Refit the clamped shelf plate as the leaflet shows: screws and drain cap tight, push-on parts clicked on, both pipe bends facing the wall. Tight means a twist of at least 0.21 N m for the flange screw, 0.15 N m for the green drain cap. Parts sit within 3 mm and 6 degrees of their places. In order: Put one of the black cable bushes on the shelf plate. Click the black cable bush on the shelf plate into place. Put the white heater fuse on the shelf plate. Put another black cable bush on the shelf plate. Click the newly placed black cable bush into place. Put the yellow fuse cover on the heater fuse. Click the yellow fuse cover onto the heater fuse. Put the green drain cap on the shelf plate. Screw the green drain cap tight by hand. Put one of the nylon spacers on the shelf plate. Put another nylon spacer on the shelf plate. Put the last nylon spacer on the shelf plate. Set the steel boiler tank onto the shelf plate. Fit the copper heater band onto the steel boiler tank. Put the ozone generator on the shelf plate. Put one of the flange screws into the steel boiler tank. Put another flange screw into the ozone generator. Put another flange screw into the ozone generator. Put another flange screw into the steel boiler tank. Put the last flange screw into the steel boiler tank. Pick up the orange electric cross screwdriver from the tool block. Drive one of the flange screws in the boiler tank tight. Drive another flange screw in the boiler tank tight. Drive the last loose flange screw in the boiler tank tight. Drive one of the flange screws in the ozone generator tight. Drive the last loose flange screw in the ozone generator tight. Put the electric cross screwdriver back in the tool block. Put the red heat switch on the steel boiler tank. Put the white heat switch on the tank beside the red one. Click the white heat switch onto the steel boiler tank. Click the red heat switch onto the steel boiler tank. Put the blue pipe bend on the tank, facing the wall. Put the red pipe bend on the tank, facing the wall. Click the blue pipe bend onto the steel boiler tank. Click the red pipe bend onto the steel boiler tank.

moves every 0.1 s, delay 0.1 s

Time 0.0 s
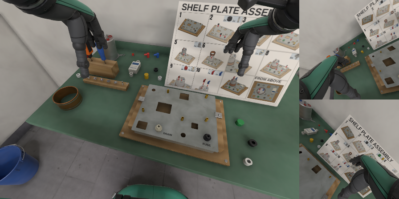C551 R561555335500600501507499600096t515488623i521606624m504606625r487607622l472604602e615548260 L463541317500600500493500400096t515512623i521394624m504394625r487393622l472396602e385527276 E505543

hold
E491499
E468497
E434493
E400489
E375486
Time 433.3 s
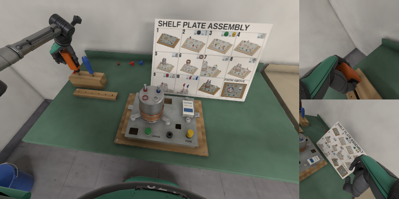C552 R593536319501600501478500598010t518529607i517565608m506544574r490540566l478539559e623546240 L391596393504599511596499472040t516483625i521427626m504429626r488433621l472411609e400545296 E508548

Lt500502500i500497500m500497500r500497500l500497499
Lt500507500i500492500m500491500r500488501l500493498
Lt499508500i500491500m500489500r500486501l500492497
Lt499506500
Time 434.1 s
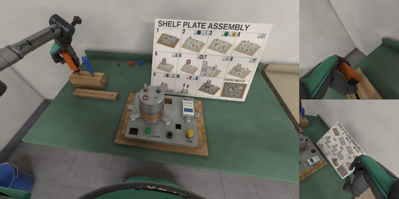C552 R593536319501600501478500598010t518529607i517565608m506544574r490540566l478539559e623546240 L391596393504599510596499472060t515491625i521416626m504415626r488416622l472403606e400545296 E508548

L500485500l500503501
L500473500l500504502
L500463500l500504501
L500460500l500504501e498484501
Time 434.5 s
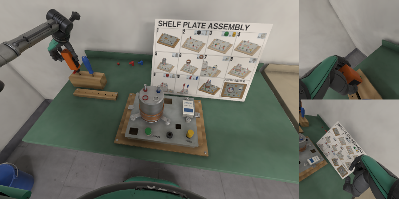C552 R593536319501600501478500598010t518529607i517565608m506544574r490540566l478539559e623546240 L391591393504599511596499472060t515491625i521416626m504415626r488416622l472406607e400543296 E508548

L500463500l500504501e499485501
L500470499l500503501e499488500
L500478500l500503501
L500487500
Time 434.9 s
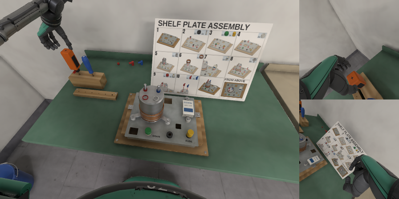C552 R593536319501600501478500598010t518529607i517565608m506544574r490540566l478539559e623546240 L391575393504599511596499472060t515491625i521416626m504415626r488416622l472411609e399537296 E508548

hold
hold
hold
hold
hold
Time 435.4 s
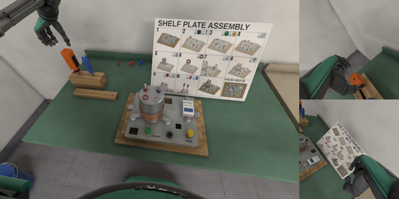C552 R593536319501600501478500598010t518529607i517565608m506544574r490540566l478539559e623546240 L391572393504599510596499472060t515491625i521416626m504415626r488416622l472413609e400536297 E508548

L499500500
hold
L500500500
hold
L500500500
hold
Lt500502500i500497500m500499500r500501500
Lt499509501i501490501m500493501r500515495l501505501
Lt500516500i502483500m501486501r501536479l505531494
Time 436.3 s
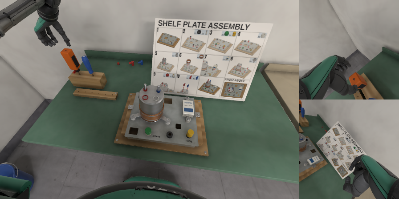C552 R593536319501600501478500598010t518529607i517565608m506544574r490540566l478539559e623546240 L391572393504599510596499472061t515491625i521415626m504415626r488416622l472413609e400536297 E508548

Lt500518498i502484498m502482499r502541455l507547473
Li501490498m502486499r502525453l505537454
Lr501508473l501515461
Ll500501479
